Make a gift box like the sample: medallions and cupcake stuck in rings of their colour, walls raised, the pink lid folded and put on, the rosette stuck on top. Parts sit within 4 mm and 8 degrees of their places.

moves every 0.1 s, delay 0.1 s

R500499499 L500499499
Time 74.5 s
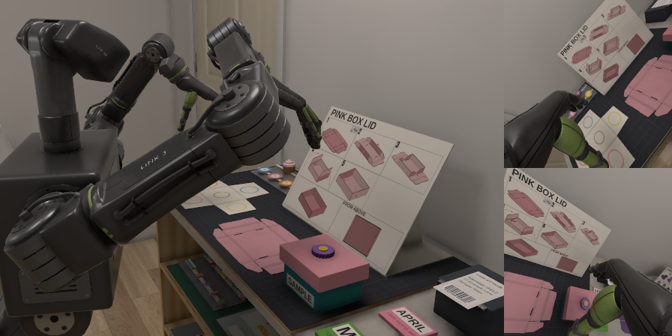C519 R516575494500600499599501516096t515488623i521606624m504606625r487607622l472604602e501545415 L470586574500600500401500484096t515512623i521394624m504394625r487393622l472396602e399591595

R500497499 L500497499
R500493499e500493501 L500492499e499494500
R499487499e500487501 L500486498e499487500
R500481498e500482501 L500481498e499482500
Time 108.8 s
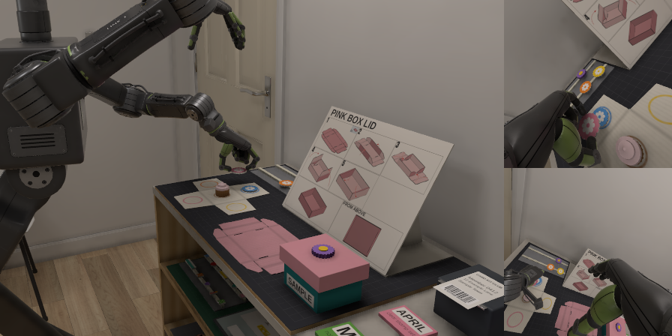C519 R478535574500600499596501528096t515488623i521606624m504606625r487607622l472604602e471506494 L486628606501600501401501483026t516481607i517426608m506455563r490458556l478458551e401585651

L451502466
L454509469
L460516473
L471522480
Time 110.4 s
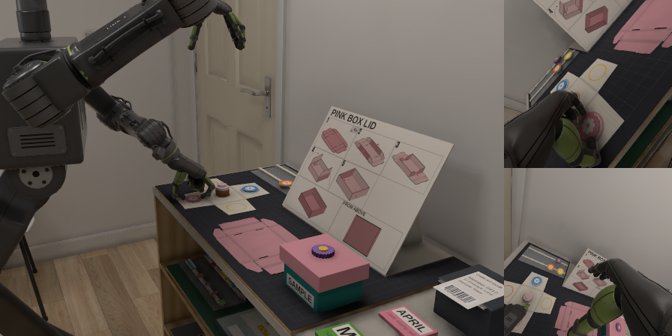C519 R478535574500600499596501528096t515488623i521606624m504606625r487607622l472604602e471506494 L459643588501600500401501483026t516481607i517426607m506455563r490458556l478458551e391594648

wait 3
L499501499t500498499i500503499
L499500499t500499500i500500501
L499499499t499502500i500498500
L499497499t499505502i499496501
L500492499t499504502
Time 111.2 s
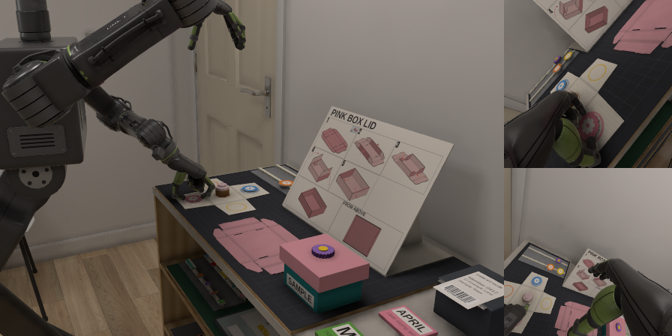C519 R478535574500600499596501527096t515488623i521606624m504606625r487607622l472604602e471506494 L459643588500600500401500483027t516482607i516425607m506455563r490458556l478458551e391594648

L503485498t500502501i499497501m500501504r500502502l500501501
L511475499m500500506r500502506l501502505
L521469499m500500506r500500505l500501503
L535471504m500500506r500500504l501502505
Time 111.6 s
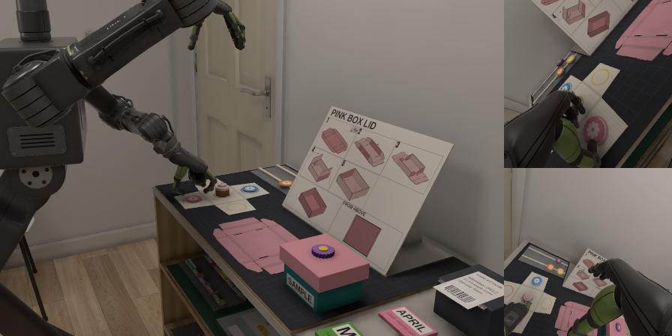C519 R478535574500600499596501528096t515488623i521606624m504606625r487607622l472604602e471506494 L463635588501600500401501483032t515485608i516421609m506456567r490460560l478460554e397592648

L545478509m500501505l501501504e528489496
L552486514m500501504r500500502l501501504e527488495
L554492517r500500502l500500502e525491494
L555496519m500500501r500500502l500500502e524493492
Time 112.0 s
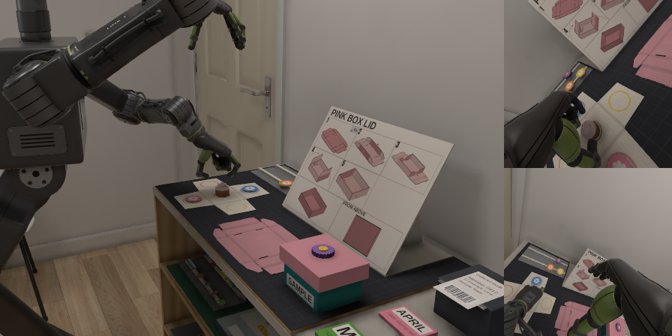C519 R478535574500600499596501528096t515488623i521606624m504606625r487607622l472604602e471506494 L483628593500600500401500483031t515485608i516421609m506457573r490459563l479461558e409588646

L554499521r500500502e524494489
L554502523r500500502e524494487
L553506523e525495485
L551508522r500501501e526495482
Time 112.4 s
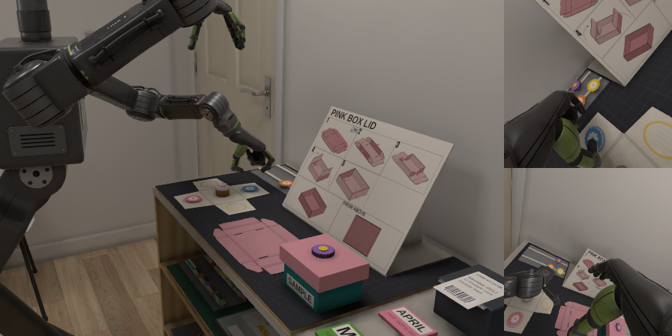C519 R478535574500600499596501528096t515488623i521606624m504606625r487607622l472604602e471506494 L507628603499600500401499483031t515485608i516421609m506457574r490459565l478461560e420585640

L547510521e525495480
L535513516
L522516510
L511514505
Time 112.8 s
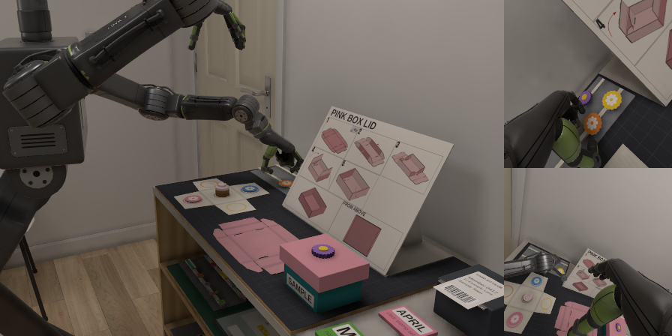C519 R478535574500600499596501527096t515488623i521606624m504606625r487607622l472604602e471506494 L525633611499600500401499483031t515485608i516421609m506457574r490460566l478461560e428584633

L503510501
L499506499
hold
hold
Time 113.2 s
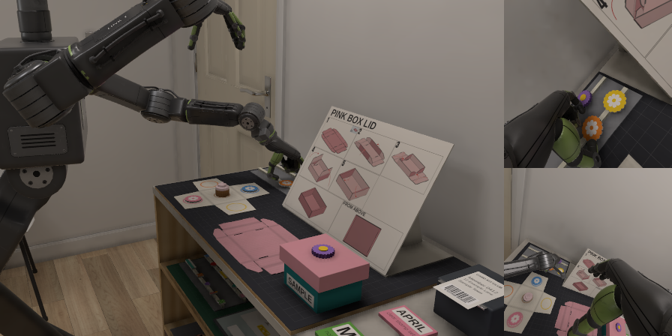C519 R478535574500600499596501528096t515488623i521606624m504606625r487607622l472604602e471506494 L527638613500600500401500483031t515485608i516421609m506457574r490460566l478461560e429585631

L499499499
hold
L499502500
L499505500
L499506500
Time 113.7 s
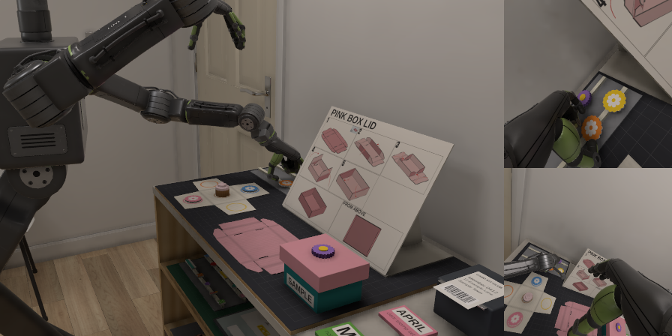C519 R478535574500600499596501528096t515488623i521606624m504606625r487607622l472604602e471506494 L527639613500600500401500483031t515485608i516421609m506457574r490460566l478461560e429585631

L499505500
L499503499
hold
hold
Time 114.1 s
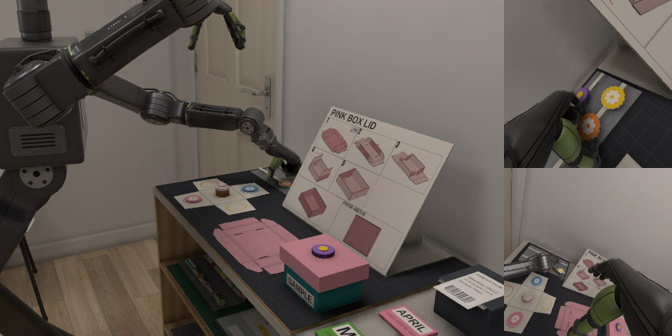C519 R478535574500600499596501528096t515488623i521606624m504606625r487607622l472604602e471506494 L526641613500600500401500483031t515485608i516421609m506457574r490460566l478461560e429586631

hold
Lt502489498i502511499
Lt500498500i500502500l500500499
Lt500498499i500503499l501500500
Lt500501500i500502499
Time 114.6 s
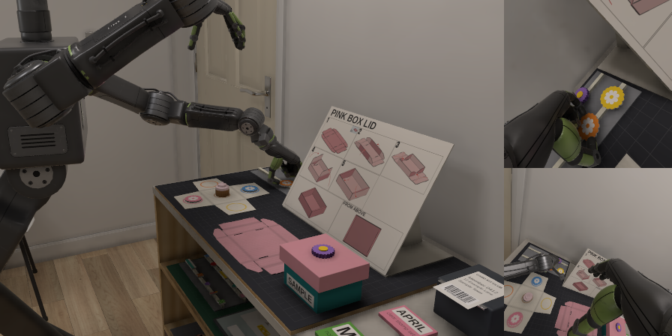C519 R478535574500600499596501528096t515488623i521606624m504606625r487607622l472604602e471506494 L526641613500600500401500483026t516482607i516425608m506457574r490460566l479461560e429586631

Lt500498499i501506498m500500498r500499498l500500498
Lm500500497r500500497l500500497
L499499499t500496499i501505499m500500497
Lm500500497r500500497l501499497
Lm500500497r500500497
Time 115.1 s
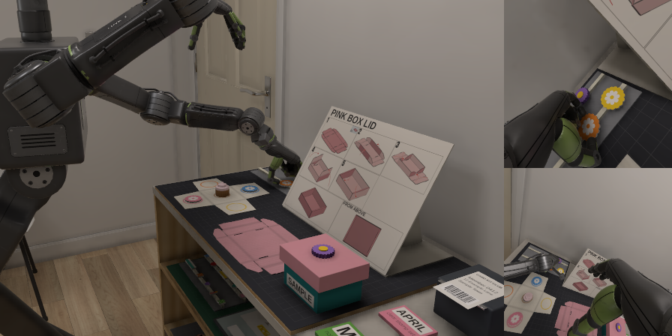C519 R478535574500600499596501528096t515488623i521606624m504606625r487607622l472604602e471506494 L527641613500600500401500483026t516482607i517427607m506457571r490460563l479461557e429586631

Lt500495498i501506499m500500497l501499498
Lm500500497r500500497l500500498
L498497499
L497492500m500500497r500499497l500500498
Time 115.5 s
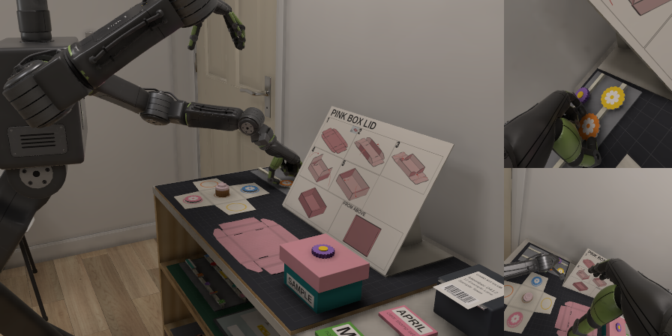C519 R478535574500600499596501528096t515488623i521606624m504606625r487607622l472604602e471506494 L526641613500600500401500483025t516482607i517426608m506457567r490460560l479460554e428586631

L491487501
L480483501
L466487503t500496499m500499498r500499498l500499498
L453493505
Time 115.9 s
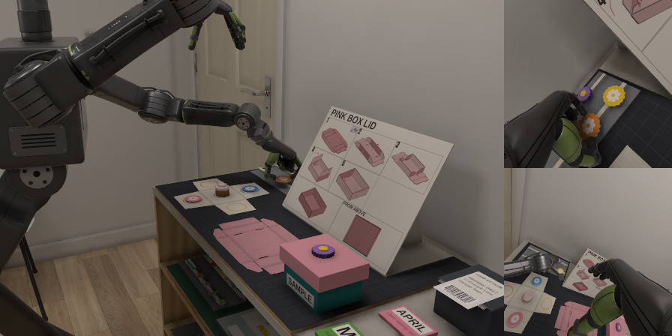C519 R478535574499600499596501528096t515488623i521606624m504606625r487607622l472604602e471506494 L521635614501600500401501483025t516482607i517426608m506457565r490459558l479460553e422586638

L445498507e459499531
L443499507m500499499r500498499
L443500506
L443500506
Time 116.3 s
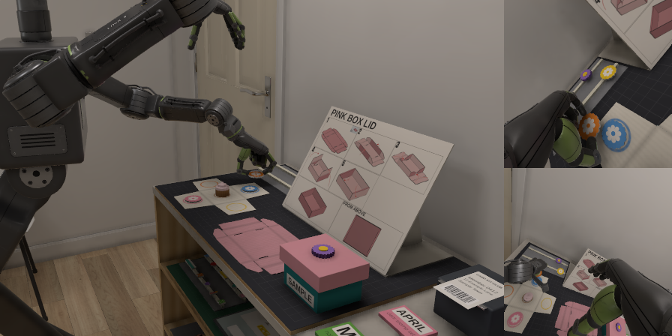C519 R478535574500600499596501528096t515488623i521606624m504606625r487607622l472604602e471506494 L497635617501600500401501483026t516482607i517426608m506455563r490458556l478459551e402585650

L444501506
L447503505
L457507504
L470511503
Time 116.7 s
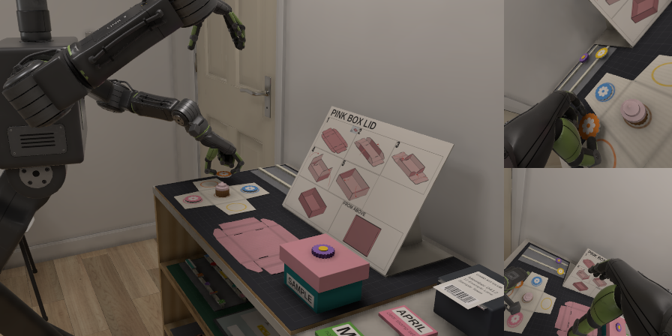C519 R478535574500600499596501528096t515488623i521606624m504606625r487607622l472604602e471506494 L474636619501600501401501483026t516482607i517426608m506455563r490457556l478459551e384580657

L483512502
L493511500
L498507499
hold
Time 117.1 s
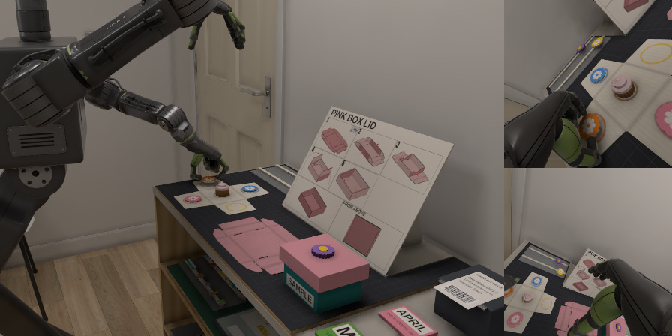C519 R478535574500600499596501528096t515488623i521606624m504606625r487607622l472604602e472506494 L468641620501600500401501483026t516482607i517426608m506455563r490457556l478459551e380580658

L499500499
hold
hold
L500500500
L501502500
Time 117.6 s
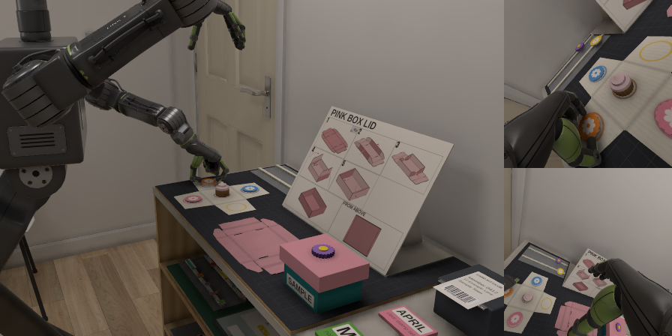C519 R478535574500600499596501528096t515488623i521606624m504606625r487607622l472604602e472506494 L468642620500600500401500483026t516482607i517426608m506455563r490457556l478459551e380580658

L501504500
L500503499
L499502499
L499503499
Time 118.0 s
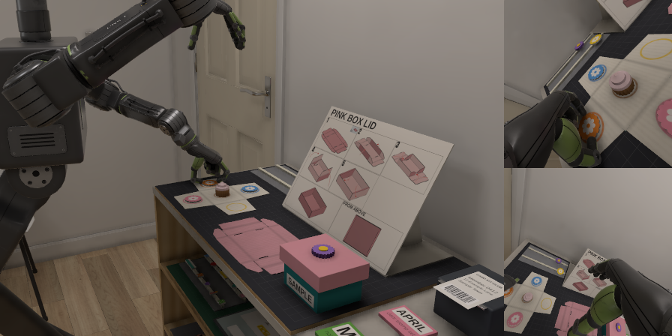C519 R478535574500600499596501528096t515488623i521606624m504606625r487607622l472604602e471506494 L468643621501600500401501483026t516482607i517426608m506455563r490457556l478459551e380581657

hold
hold
L499501499t500497499i500505498
Lt500499500i500502500
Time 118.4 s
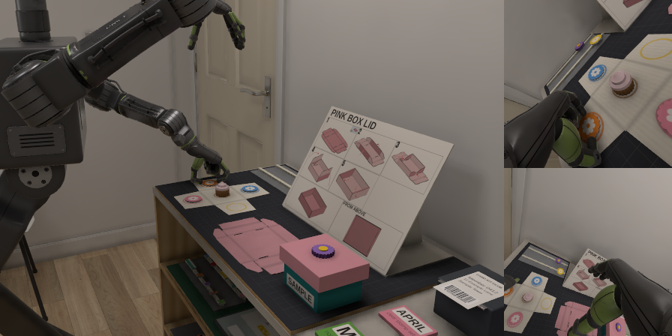C519 R478535574500600499596501528096t515488623i521606624m504606625r487607622l472604602e472506494 L468643621501600500401501483026t516482607i517426608m506455563r490457556l478459551e380581657

L499500499t499501500i500499500
L499498499t499503501i500497500
L501493499t499505503i500495500
L505486497t500503501i499495501m500500501e507495502
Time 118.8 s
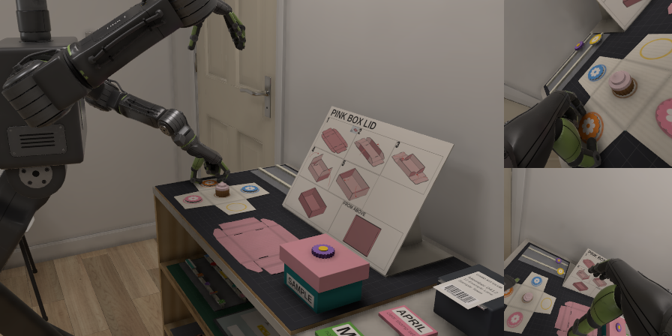C519 R478535574500600499596501528096t515488623i521606624m504606625r487607622l472604602e472506494 L469642620500600500401500483030t515485608i516424608m506455563r490457556l478459551e380581657

L517482492m500501505r500501502l501502502
L531482487m500501506r500502506l500502505
L546486482m500500506r500502504l500501504
L555491479m500500506r500502507l500500503
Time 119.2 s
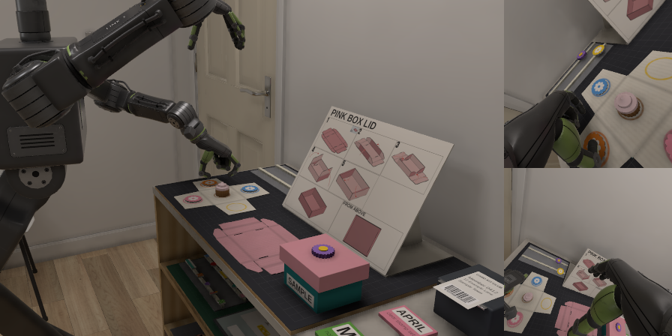C519 R478535574500600499596501528096t515488623i521606624m504606625r487607622l472604602e471506494 L481636616500600500401500483033t516486608i516421609m506456568r490459560l478461555e393584654

L559493478m500501505l500499503
L559493478m500501504r500501505
L559493477l500500503e553500467
L558493477l501501502
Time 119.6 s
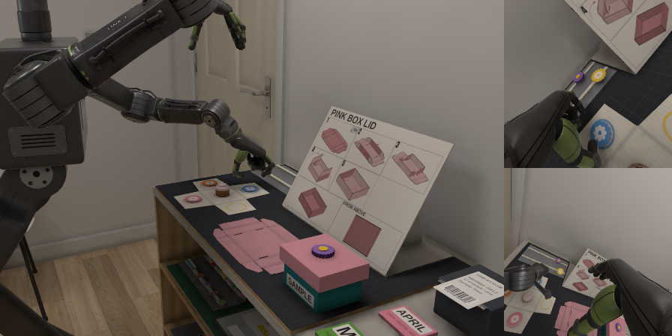C519 R478535574500600499596501527096t515488623i521606624m504606625r487607622l472604602e471506494 L508634607499600500401499484032t516486608i516421609m506457574r490460566l478460558e417587641

L557494478l501501502
L554497479
L543503483
L529509489
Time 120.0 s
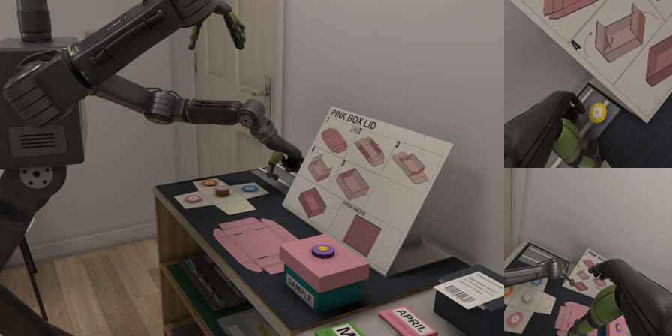C519 R478535574500600499596501528096t515488623i521606624m504606625r487607622l472604602e471506494 L530633598499600500401499484032t516486608i516421609m506457574r490460566l479461560e435584624

L514512495
L504510499
L499506500
hold
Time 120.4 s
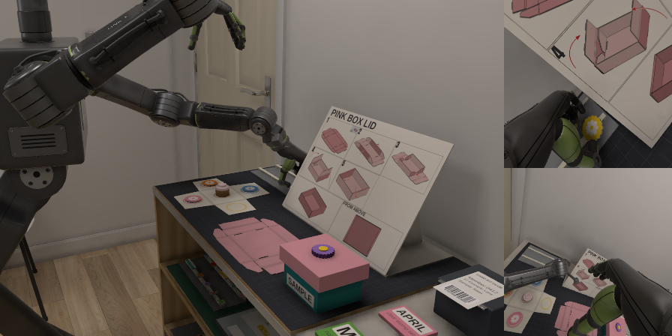C519 R478535574500600499596501528096t515488623i521606624m504606625r487607622l472604602e471506494 L534638597500600500401500483032t516486608i516421609m506457574r490460566l479461560e438585619

hold
hold
L499502500
L499505500
L499506500
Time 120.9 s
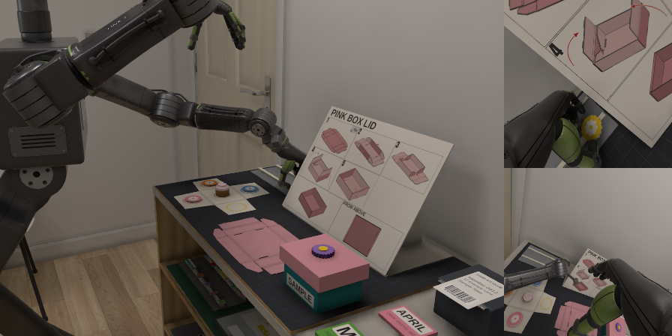C519 R478535574500600499596501528096t515488623i521606624m504606625r487607622l472604602e471506494 L534639597500600500401500483032t516486608i516421609m506457574r490460566l479461560e438585619

L500506500
hold
hold
hold
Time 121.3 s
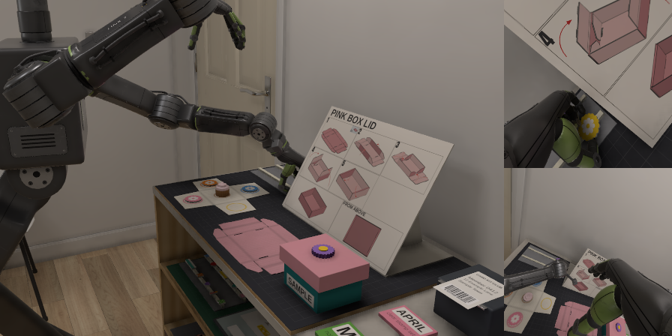C519 R478535574500600499596501528096t515488623i521606624m504606625r487607622l472604602e471506494 L535641597500600500401500483032t516486608i516421609m506457574r490460566l479461560e438586618

Lt502488498i502512499
Lt500497500i500503500
Lt500498498i500503499
Lt499501500i500502499
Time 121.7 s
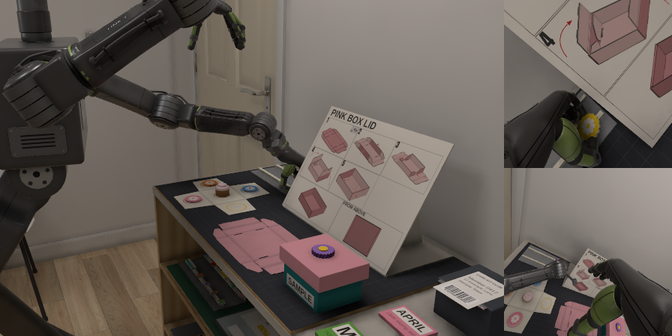C519 R478535574500600499596501528096t515488623i521606624m504606625r487607622l472604602e471506494 L535641597500600500401500483026t516483607i516426608m506457574r490460566l479461560e438586618

Lt500498499i501505498m500500498r500499498l500500498
L499499499m500500497r500500497
Lt501496498i501505499m500500497l500500497
Lm500500497r500500497
Lm500500497r500500497l501499498
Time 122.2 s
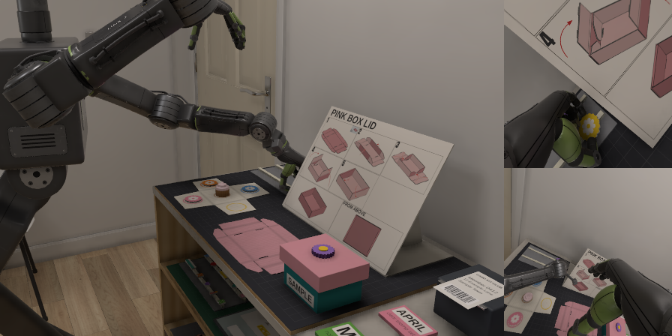C519 R478535574500600499596501528096t515488623i521606624m504606625r487607622l472604602e471506494 L535641597500600500401500483026t517482607i517427608m506457571r491460563l479461557e438586618

Lt500496499i501507499m500500497l501499498
Li501507498m500500497r500500497l501499498
L498497500
L497492501m500500497r499500497l500500498
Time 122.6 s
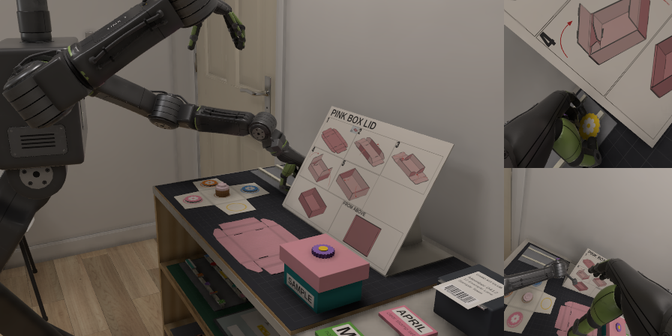C519 R478535574500600499596501528096t515488623i521606624m504606625r487607622l472604602e471506494 L534640597500600500401500483026t517482607i517427608m506456567r491460560l479460554e437586618

L491485500
L481480496m500500497r500499498l500500498e491497518
L469480489
L459483482
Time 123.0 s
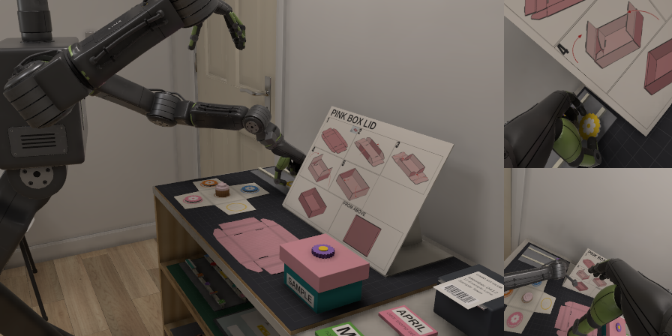C519 R478535574500600499596501528096t515488623i521606624m504606625r487607622l472604602e471506494 L527634596501600500401501483026t517482607i517427608m506456564r490459557l479460552e433585626

L453487476m500499499r499499499l500499499
L450489474
L450492472
L451496471r500498499l500499499e487509506
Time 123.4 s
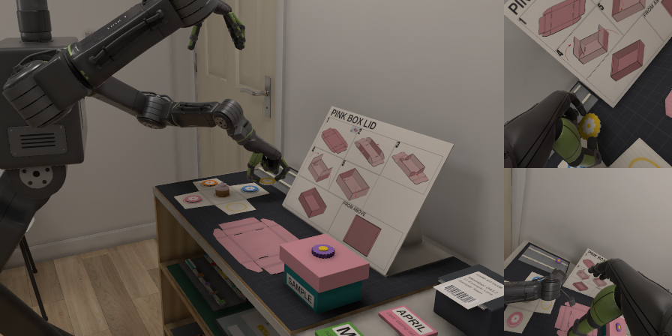C519 R478535574500600499596501528096t515488623i521606624m504606625r487607622l472604602e471506494 L506629585501600500401501483026t517482607i517427608m506456563r490459557l478459551e424590632

L456503473e490509502
L465512476
L477520483
L488525491
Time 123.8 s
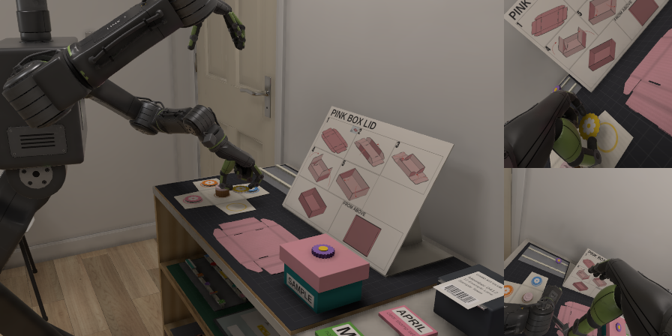C519 R478535574500600499596501528096t515488623i521606624m504606625r487607622l472604602e471506494 L491634575501600500401501483026t517482607i517427608m506455563r490457556l478458551e420595632

L495523497
L498516500
L499507501
L499502501
